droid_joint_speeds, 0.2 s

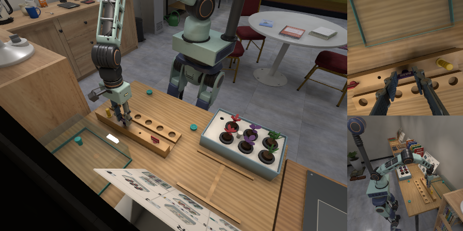R joints 21 55 36 93 -41 46 24, 570 38 101, 1 0 -100, 16 -99 0, 39. Torso joints 443. Camera 812 505 644, -53 -43 -73, -65 76 3

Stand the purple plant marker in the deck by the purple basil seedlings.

[0.17, -0.32, 0.27, 0.02, 0.16, 0.35, -0.10, 0.76, -0.002]
